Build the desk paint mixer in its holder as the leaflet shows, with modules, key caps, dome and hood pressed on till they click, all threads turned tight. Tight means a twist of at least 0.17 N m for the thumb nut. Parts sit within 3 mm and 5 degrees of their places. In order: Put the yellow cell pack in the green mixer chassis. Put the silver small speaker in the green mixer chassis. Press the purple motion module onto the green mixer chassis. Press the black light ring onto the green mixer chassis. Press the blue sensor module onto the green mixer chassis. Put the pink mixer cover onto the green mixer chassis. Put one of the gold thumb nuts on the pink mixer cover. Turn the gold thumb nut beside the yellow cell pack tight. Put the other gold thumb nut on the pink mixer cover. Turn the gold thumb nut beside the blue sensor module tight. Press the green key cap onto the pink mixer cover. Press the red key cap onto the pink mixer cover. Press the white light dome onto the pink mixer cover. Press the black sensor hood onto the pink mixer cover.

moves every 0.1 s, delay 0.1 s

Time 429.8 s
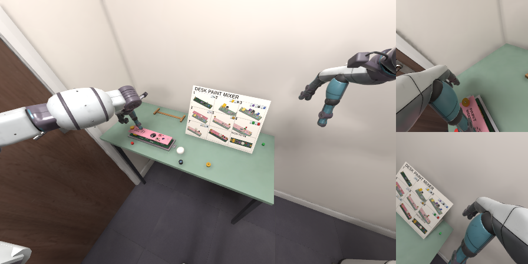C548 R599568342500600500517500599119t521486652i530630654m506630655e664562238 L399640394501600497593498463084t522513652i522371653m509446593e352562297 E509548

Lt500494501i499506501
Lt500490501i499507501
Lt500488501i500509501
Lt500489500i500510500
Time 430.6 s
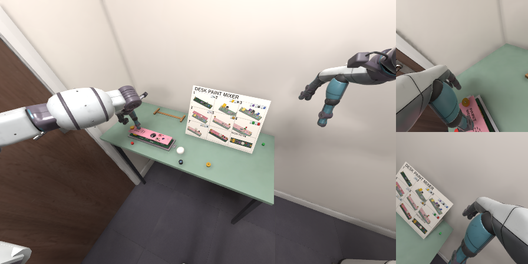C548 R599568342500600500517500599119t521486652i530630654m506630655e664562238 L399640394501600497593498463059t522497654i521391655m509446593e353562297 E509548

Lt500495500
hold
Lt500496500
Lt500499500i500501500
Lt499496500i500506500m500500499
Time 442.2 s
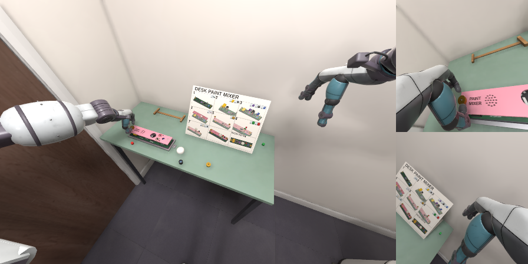C548 R599568342500600500517500599119t521486652i530630654m506630655e664562238 L398647395499600500507500400023t524472633i525412636m509445592e339555277 E509548

hold
L500499500
hold
hold
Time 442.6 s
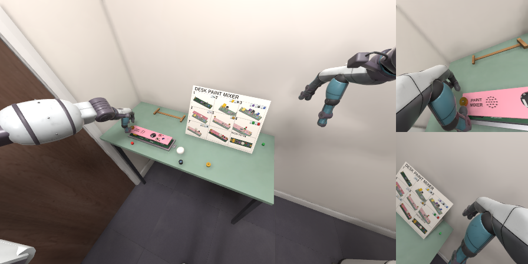C548 R599568342500600500517500599119t521486652i530630654m506630655e664562238 L398645395499600500507500400029t524476633i524408636m509445592e339554277 E509548

hold
Lt500501502i500498502
Lt500506510i498491511
Lt500519518i497477518
Lt502529517i498471515
Lt499529509i499477506
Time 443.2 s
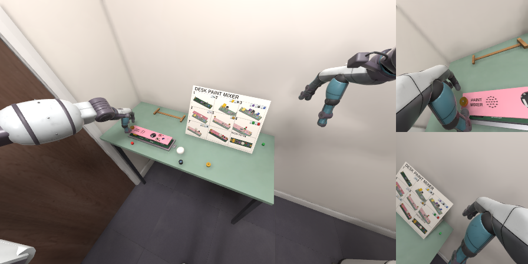C548 R599568342500600500517500599119t521486652i530630654m506630655e664562238 L398645395499600500507500400041t524483643i522396647m509445592e339554277 E509548

Lt498520501
Lt496509499i500494499
Lt498504499
hold
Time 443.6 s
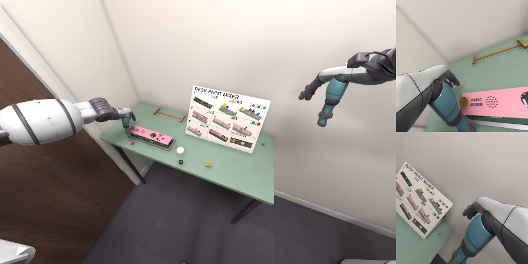C548 R599568342500600500517500599119t521486652i530630654m506630655e664562238 L398645395499600500507500400083t523512652i521373653m509445592e339554277 E509548

hold
hold
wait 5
L500490499
L503480498500501500500t500493502i500502501
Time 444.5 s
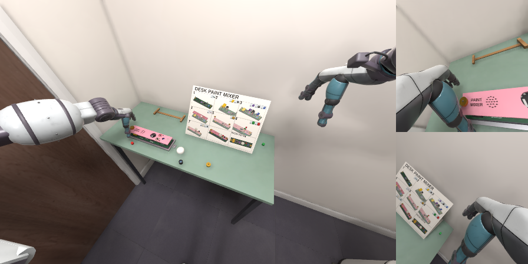C548 R599568342500600500517500599119t521486652i530630654m506630655e664562238 L398645395499600500507500400084t522514652i521372653m509445592e339554277 E509548

L516470492500506500500t500489501i500505501
L533469484499512500500t500487501i500508501
L551477475499518500500t500488500i500510500
L562491469499523500500t500489500i500510500
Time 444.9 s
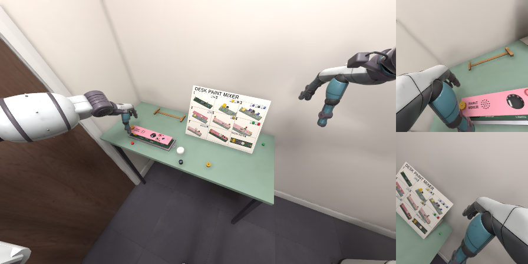C548 R599568342500600500517500599119t521486652i530630654m506630655e664562238 L407634391499600500497500400069t522502653i521379655m509445592e337552275 E509548

L567500466499525500500t500489500i500510500e503501507
L567501467499525499500t500489500i500510500e506501512
L568501466499525499500t500489500i500511500
L568501465499525499500t500489500i500511500
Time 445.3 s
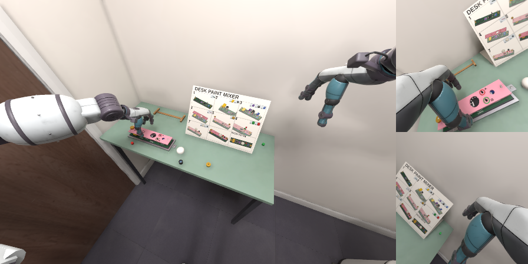C548 R599568342500600500517500599119t521486652i530630654m506630655e664562238 L433633377499600500464500407049t522489653i521392654m509445592e338552278 E509548

L568501465499525499500t500490500i500511500
L568500466499525499500t499491500i500511500e516509526
L568501466499525499500t500492500i501511500e520508531
L568501467499525499500t500496500i501506500e523509534
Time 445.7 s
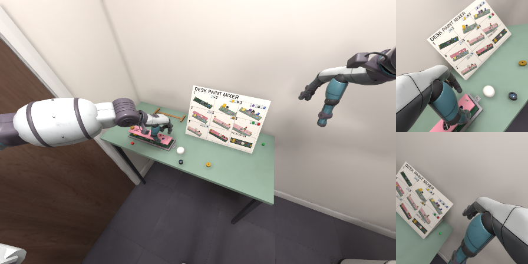C548 R600568342500600500517500599119t521486652i530630654m506630655e664562238 L459633363499600500435499424031t521477653i522406655m509445592e343555286 E509548

L568501466499526500500t501495499i501507499m500500499e527512536
L568500466499525500500t500502500i500501500m500500501e532511539
L568500466500525499500t500499500i500503500
L567502466500525499500t500501500i500499500
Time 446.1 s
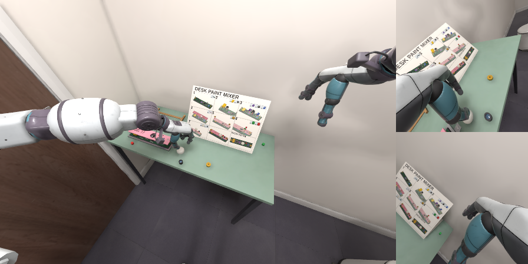C548 R599568342501600500517500599119t521486652i530630654m506630655e664562238 L486633349499600500413499451024t522473653i523412654m509446592e354559300 E509548

L564508468499523499500t500488498i501511498m500500498
L557516472499520500500t500499500i500500501m499500500e543515535
L538527481499514500500i499498501e533516523
L521533489500508499500t501492499i501507499m500500499e520517510
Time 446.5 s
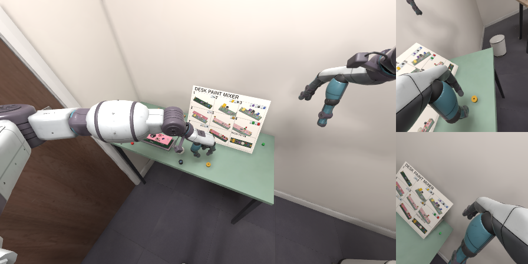C548 R599568342501600500517500599119t521486652i530630654m506630655e664562238 L510638337499600500402499480017t522468652i523416654m508446592e371566315 E509548

L506531495500503499500t500500501i500499500m500500501
L501521498500501499500i500499500
L499510501t499505501m500500501
hold
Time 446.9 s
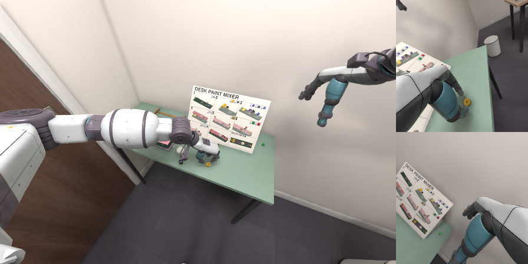C548 R600568342500600500517500599119t521486652i530630654m506630655e665562238 L513648335499600500401499485017t522468653i523415655m508446593e377571318 E509548

hold
hold
hold
hold
hold
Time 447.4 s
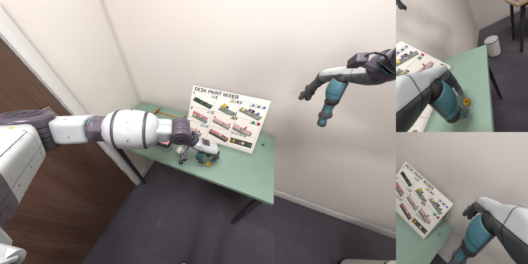C548 R600568342500600500517500599119t521486652i530630654m506630655e664562238 L513648335500600500401500485019t521470653i523414655m508445593e376572318 E509548

hold
L503504500
L505509500
L505514500
L503515501
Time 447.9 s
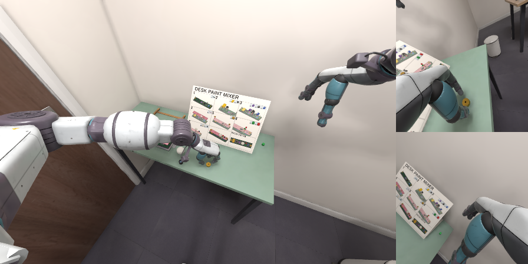C548 R600568342500600500517500599119t521486652i530630654m506630655e664562238 L514651335500600500401500485019t521470653i523414655m508446593e377573318 E509548

L502513500
L501509499
L500505500
hold
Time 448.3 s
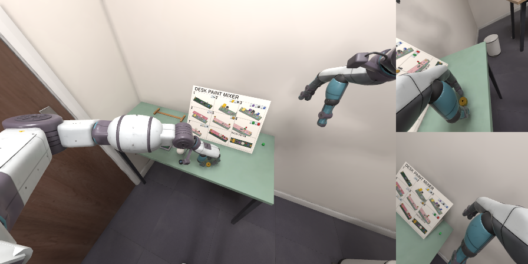C548 R599568342500600500517500599119t521486652i530630654m506630655e664562238 L515655335500600500401500485019t521470653i523414655m508446593e379576318 E509548

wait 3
L500500501t500497500i500501500
Lt500494500i500504500
Lt500491500i501508500
Lt500490500i501510500
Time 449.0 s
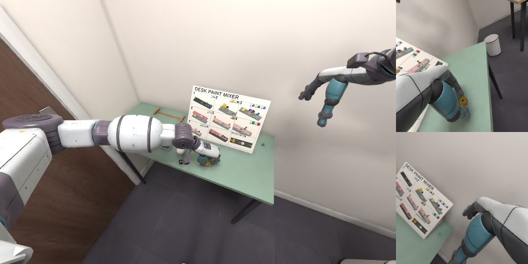C548 R599568342500600500517500599119t521486652i530630654m506630655e664562238 L515655336500600500401500484015t522466653i523416655m508446593e379576318 E509548

Lt500498500i500502500
Lt500494498i500506498m500500498
L500500500t501489497i501510497m500501496
Lt501487496i502513496
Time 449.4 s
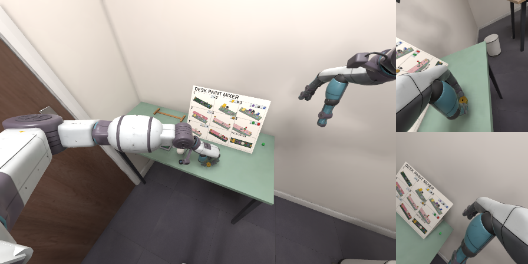C548 R599568342500600500517500599119t521486652i530630654m506630655e664562238 L515655336500600500401500484007t522461653i523422654m508445592e379576318 E509548

L501498500m500500496
L500490499t501487496m500500496
L499480499i502512497m500500496
L498464501m500500496e494480503
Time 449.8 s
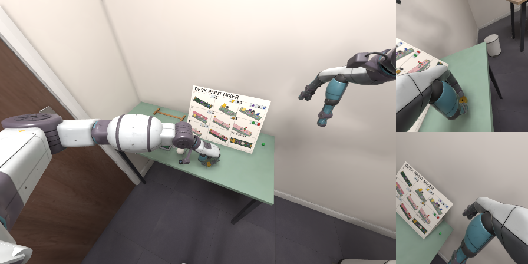C548 R599568342500600500517500599119t521486652i530630654m506630655e664562238 L515653336500600500401500484005t521460653i524423654m509446587e379576318 E509548

L494454503e491473503
L479454514i502513496m500500496e480469495
L462465523500500500500e469472484
L447480533m500500496e463476475
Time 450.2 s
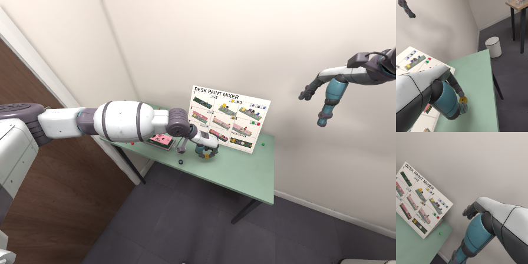C548 R599568342500600500517500599119t521486652i530630654m506630655e664562238 L509637339500600500401500485005t521459652i524422655m509446582e374566318 E509548

L438492537e463482471
L435499540e466486470
L436501540500500500500t502488497m500498499e471490472
L438500539e477492475
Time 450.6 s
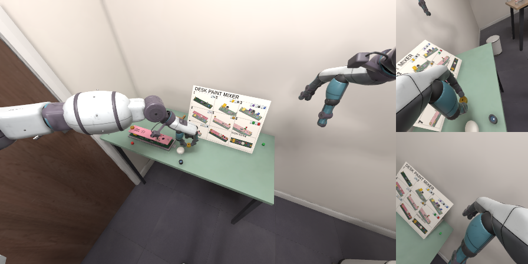C548 R599568342500600500517500599119t521486652i530630654m506630655e665562238 L486633353501600500401501485005t521459653i524422654m509446579e360558307 E509548

L441502536e482495479
L450503530e487496484
L461507523e492499490
L475510515
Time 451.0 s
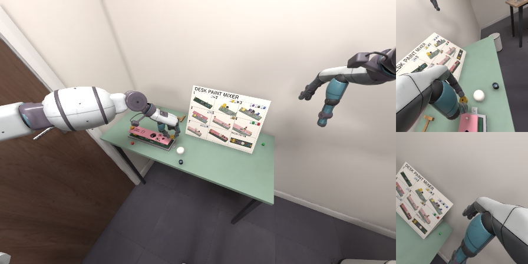C548 R600568342500600500517500599119t521486652i530630654m506630655e665562238 L464634367501600500401501485006t521460653i524423654m509444579e352556298 E509548

L487512508
L496508503
hold
L500500500
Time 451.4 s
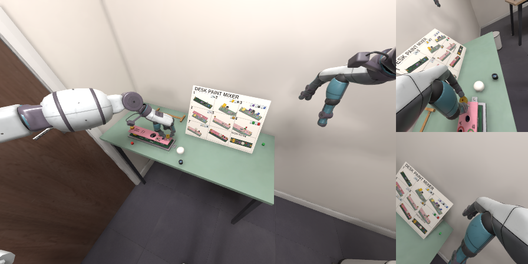C548 R599568342500600500517500599119t521486652i530630654m506630655e664562237 L459637370501600500401501485006t521460653i524423654m509444579e350557296 E509548

hold
hold
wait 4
L500501500
L499502500
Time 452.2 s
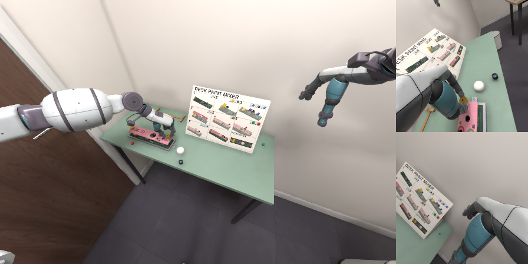C548 R599568342500600500517500599119t521486652i530630654m506630655e664562238 L459637370501600501401501485006t521460653i524423654m509444579e351557296 E509548

L498504500501500501500
L497504500
L498504500
L499504500
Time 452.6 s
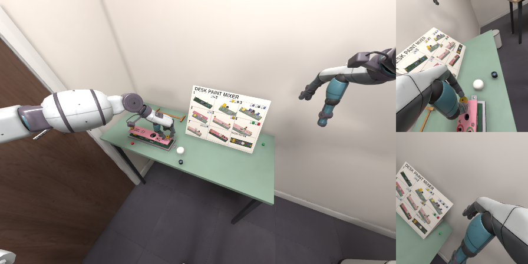C548 R599568342500600500517500599119t521486652i530630654m506630655e664562238 L458639370500600501401500485006t521460653i524423654m509444579e350557296 E509548

L500505500
L500505500
L500505500
L500505500
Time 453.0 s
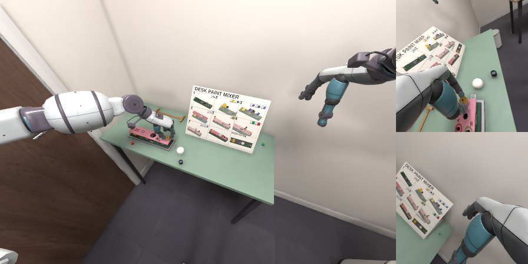C548 R599568342500600500517500599119t521486652i530630654m506630655e664562238 L458641370500600501401500485006t521460653i524423654m509444579e351558296 E509548

L500505500
L500505500
L500505500
L500506499
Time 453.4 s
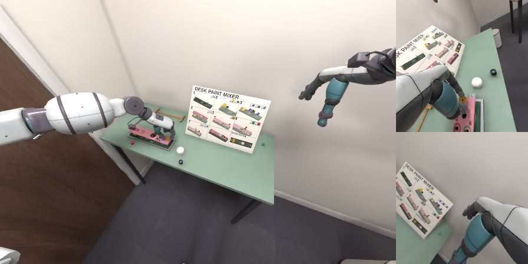C548 R599568342500600500517500599119t521486652i530630654m506630655e664562238 L458643370500600501401500485006t521460653i524423654m509444579e351559296 E509548

L500505500
L500506500t503487497
L500507500
L500500500
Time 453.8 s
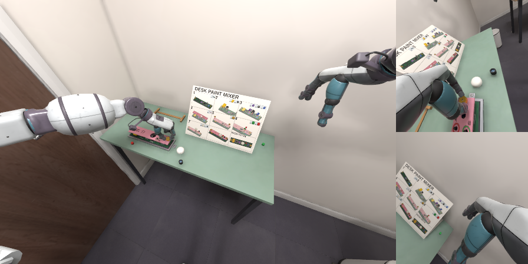C548 R599568342500600500517500599119t521486652i530630654m506630655e664562238 L458644371500600502401500485006t522460653i524423654m509444579e351559297 E509548

hold
hold
hold
hold
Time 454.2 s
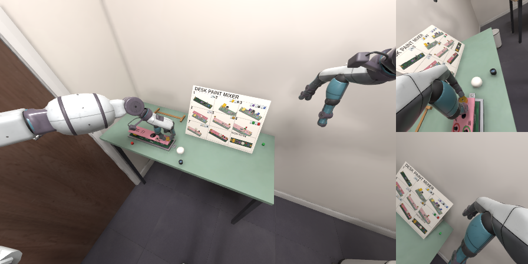C548 R599568342500600500517500599119t521486652i530630654m506630655e664562238 L458643370500600501401500485006t522460653i524423654m509444579e351559296 E509548

hold
Lt501492498i501508498m500500501
Lt500501500i500499500m500500502
Lt500505500i500495500m500500503
Lm500500503
Lt501503500i499497500m500500503
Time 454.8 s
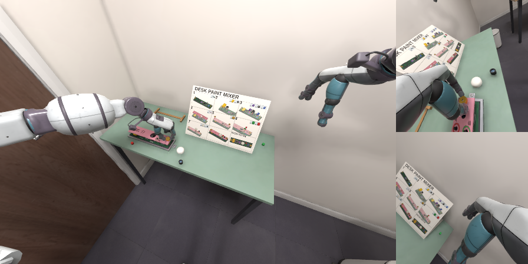C548 R599568342500600500517500599119t521486652i530630654m506630655e664562238 L458644370500600501401500485010t522463653i524420654m509444581e351559296 E509548

L500500500m500500503
Lt502500500
Lt501497500i500503500m500500502
Lt501492499i501508499
Lt501488498i502512498m500500502
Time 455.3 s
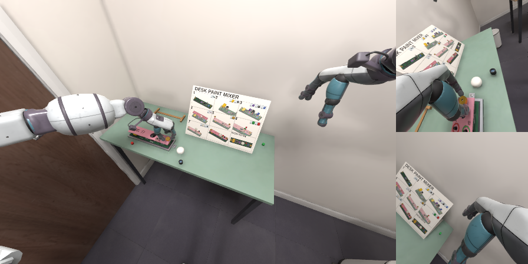C548 R599568342500600500517500599119t521486652i530630654m506630655e664562238 L458644370500600501401500485013t523465653i523419654m509444584e351559296 E509548

Lt498488498i502512498
hold
Lt497490498i502511497
Lt496489497i504511496
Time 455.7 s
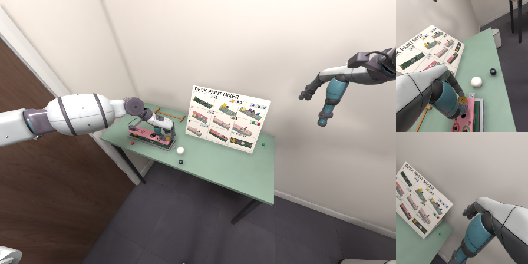C548 R599568342500600500517500599119t521486652i530630654m506630655e664562238 L458644370500600501401500485006t522460654i524423655m509444586e351559296 E509548

Lt495488497i505512496
Lt495487498i506512497m500500501
Lt496486498i505513497
Lt497485498i504514497
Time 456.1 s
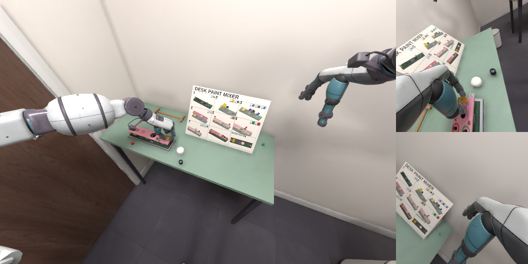C548 R599568342500600500517500599119t521486652i530630654m506630655e664562238 L458644370500600501401500485005t516460654i529424654m509444586e351559296 E509548

Lt499485498i502514497
Lt496495499i503504499
Lt496498499i503501499
Lt495500500i504498500
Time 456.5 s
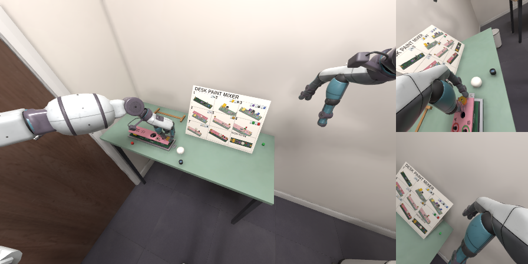C548 R599568342500600500517500599119t521486652i530630654m506630655e664562238 L458644370500600501401500485000t508455654i537429655m509444587e351559296 E509548

Lt498502500i502497500
L500500500t504506500i496493500
Lt513508500i489491500
Lt517508500i485493500
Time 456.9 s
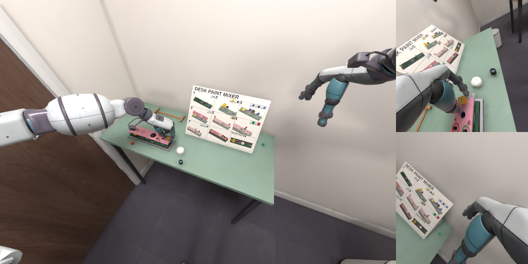C548 R599568342500600500517500599119t521486652i530630654m506630655e664562238 L458644370500600501401500485001t506457654i539426654m509444587e351559296 E509548

Lt514504499i488497500
Lt508497498i494504499
Lt503491498i499510498
Lt501488498i501513498
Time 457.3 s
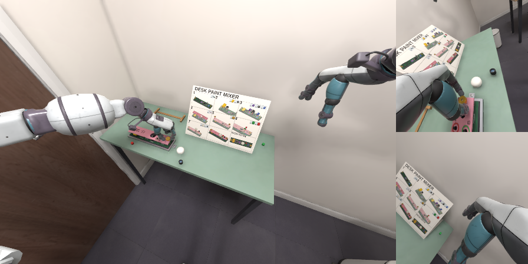C548 R599568342500600500517500599119t521486652i530630654m506630655e664562238 L458644370500600501401500485011t523463653i524419654m509444587e351559296 E509548

Lt498490499i502512498
Lt497490498i502512497
Lt496490498i504512497
Lt495489497i505512496
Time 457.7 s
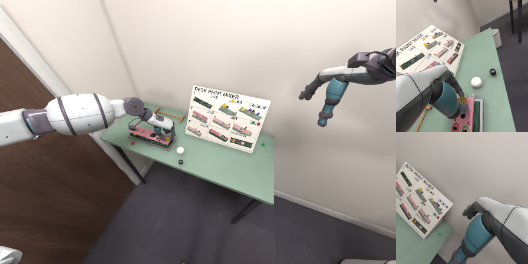C548 R599568342500600500517500599119t521486652i530630654m506630655e664562238 L458643370500600501401500485007t523460653i524422655m509444587e351559296 E509548

Lt495488497i506513496
Lt495487498i505514497
Lt497486498i504514497
Lt498485499i502514497
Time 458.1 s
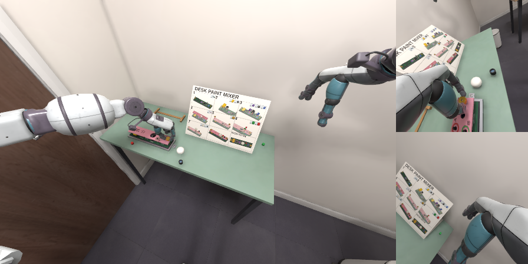C548 R599568342500600500517500599119t521486652i530630654m506630655e664562238 L458644370500600501401500485004t515459653i531425654m509444587e351559296 E509548

hold
Lt496497500i503502500
Lt495500499i504499499
Lt496502499i504498499
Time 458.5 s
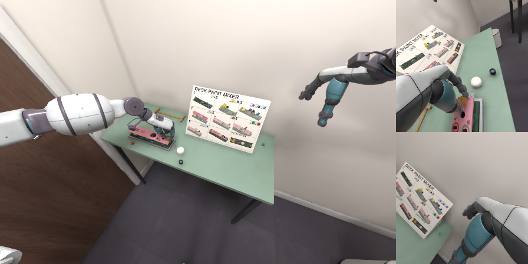C548 R599568342500600500517500599119t521486652i530630654m506630655e664562238 L458643370500600501401500485000t508454654i537429655m509444587e351559296 E509548

Lt501505500i499494500
Lt510509500i492491500
Lt516509500i485492500
Lt516507500i486495500
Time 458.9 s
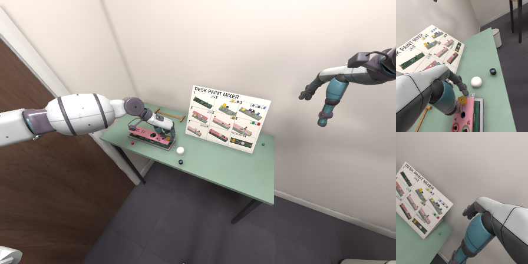C548 R599568342500600500517500599119t521486652i530630654m506630655e664562238 L458644370500600501401500485004t508458654i537424654m509444587e351559296 E509548

Lt510500500i492501500
Lt505493499i498508499
Lt502487498i501512498
Lt498489498i501512498
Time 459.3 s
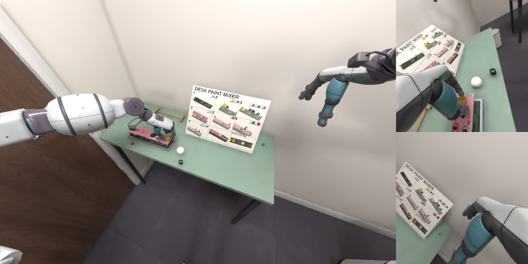C548 R599568342500600500517500599119t521486652i530630654m506630655e664562238 L458644370500600501401500485009t523462653i524421654m509444587e351559296 E509548

hold
Lt497490497i503511497
Lt496489497i504512496
Lt495488497i506512496
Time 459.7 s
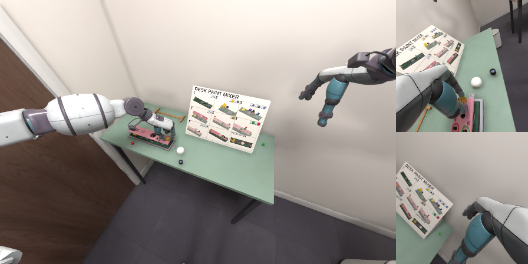C548 R599568342500600500517500599119t521486652i530630654m506630655e664562238 L458644370500600501401500485006t521460653i525423655m509444587e351559296 E509548

Lt495487498i506513497
Lt495486498i505513497
Lt497485498i503514497
Lt499485498i501513497
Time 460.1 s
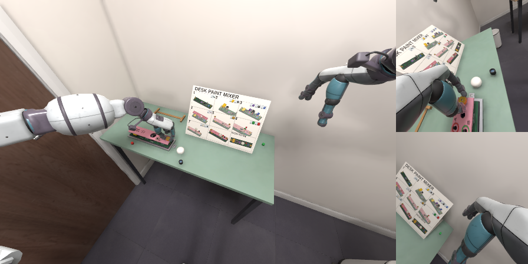C548 R599568342500600500517500599119t521486652i530630654m506630655e664562238 L458644370500600501401500485002t513458654i533426655m509444587e351559296 E509548

Lt496496500i503503500
Lt495499500i504500500
Lt495500499i505498499
Lt499503499i502496499
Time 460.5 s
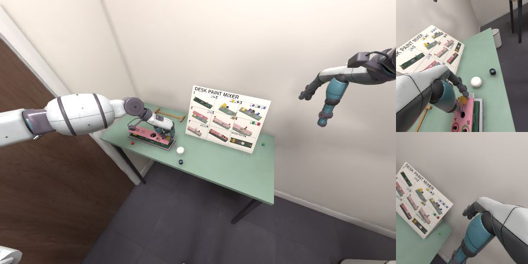C548 R599568342500600500517500599119t521486652i530630654m506630655e664562238 L458644370500600501401500485000t506455654i538429655m509444587e351559296 E509548

Lt506507500i495492500
Lt514510500i487491500
Lt516508500i484493500
Lt513503500i489499500
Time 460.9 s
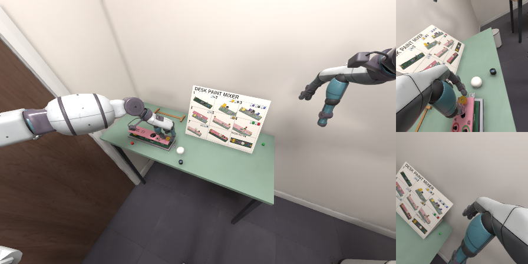C548 R599568342500600500517500599119t521486652i530630654m506630655e664562238 L458644370500600501401500485009t514462654i531420654m509444587e351559296 E509548

Lt506495499i495505499
Lt502489498i500511498
Lt501487498i501513498
Lt498490498i502512498
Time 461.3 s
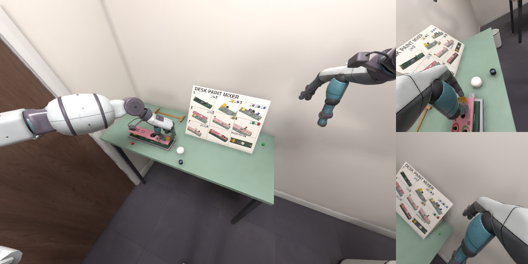C548 R599568342500600500517500599119t521486652i530630654m506630655e664562238 L458644370500600501401500485008t523461653i523421654m509444587e351559296 E509548

hold
Lt496489497i504512496
Lt495488497i505513496
Lt494487497i506513496
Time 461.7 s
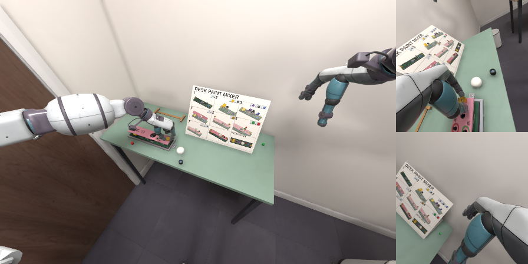C548 R599568342500600500517500599119t521486652i530630654m506630655e664562238 L458644370500600501401500485006t521460653i525422655m509444587e351559296 E509548

Lt495486498i505514497
Lt497486498i504514497
Lt499486498i502514497
Lt501486498
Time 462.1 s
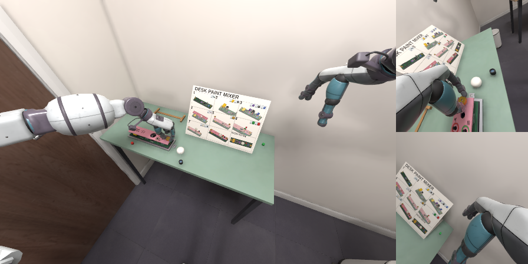C548 R599568342500600500517500599119t521486652i530630654m506630655e664562238 L458644370500600501401500485000t511456653i534427655m509444587e351559296 E509548

Lt496498500i503502500
Lt495500500i505499500
Lt497502500i504497500
Lt503506500i498494500
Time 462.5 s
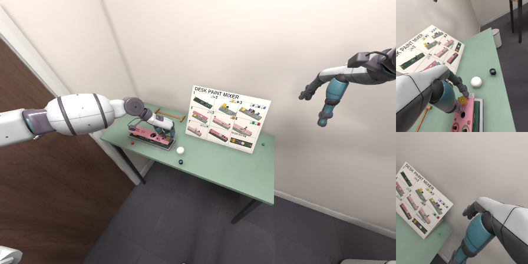C548 R599568342500600500517500599119t521486652i530630654m506630655e664562238 L458644370500600501401500485000t505455653i539429655m509444587e351559296 E509548

Lt511509500i490491500
Lt516509500i484492500
Lt514505499i487496499
Lt509498499i493502499
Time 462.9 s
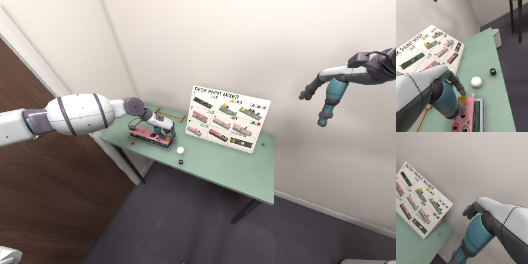C548 R599568342500600500517500599119t521486652i530630654m506630655e664562238 L458644370500600501401500485011t517463654i528419655m509444587e351559296 E509548

Lt504491498i499509498
Lt502488498i501512498
Lt499490498i502512498
Lt498490498
Lt497490498i503511497
